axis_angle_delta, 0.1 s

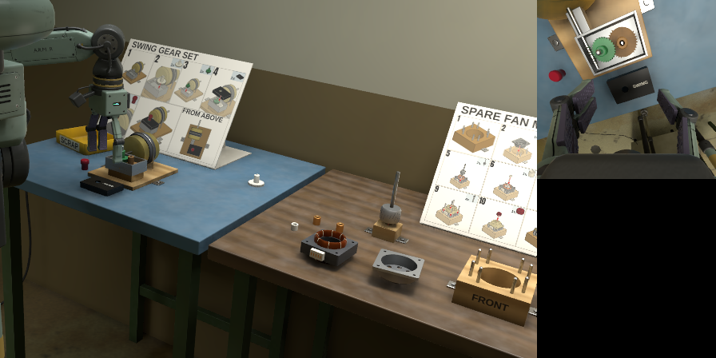R 603 70 89, 0 0 -100, -37 -93 0, 85. Base. Camera -435 -844 554, 84 41 -34, 47 -88 10

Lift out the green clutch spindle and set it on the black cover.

position: 2.1 0.3 1.7; rotation: 0.00 0.00 -1.00 9.4; gripper: 5.9
